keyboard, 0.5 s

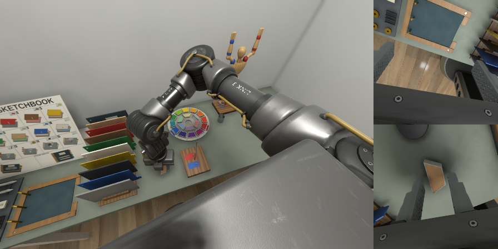R -104 597 217, 0 100 0, 100 0 2, 34. L -569 329 109, 0 100 0, 91 0 42, 110. Base. Head -25 53. Camera 638, 0 80 60, 100 0 0

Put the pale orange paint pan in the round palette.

R> f18
